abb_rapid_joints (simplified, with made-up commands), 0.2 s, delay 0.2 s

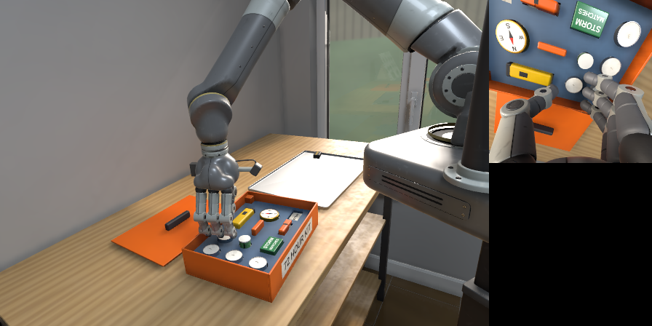R joints -21 44 41 113 -57 47 -62, 348 402 87, 0 0 -100, -76 65 0, 45, tips 0 -35 176, 30 32 178, 0 33 179, -30 32 178. Torso joints 860. Base. Camera -290 608 484, 86 -37 -35, -42 -90 -9
MoveAbsJ [-20.6,43.6,41.2,113.4,-57.0,46.9,-61.7], v10, fine, tool0;
g_MoveTo 44.5;
Set_thumb [0.0,-34.9,176.3];
Set_index [30.3,32.0,177.8];
Set_middle [0.0,33.0,178.7];
Set_ring [-30.3,32.0,178.0];
Set_torso [860.0];
Set_base [0.0,0.0,0.0];

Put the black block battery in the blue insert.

MoveAbsJ [-9.5,38.0,41.8,117.1,-51.5,46.5,-62.9], v300, fine, tool0;
g_MoveTo 31.8;
Set_thumb [0.0,-28.9,175.3];
Set_index [30.3,28.0,177.8];
Set_middle [0.0,26.0,177.5];
Set_ring [-30.3,26.0,177.9];
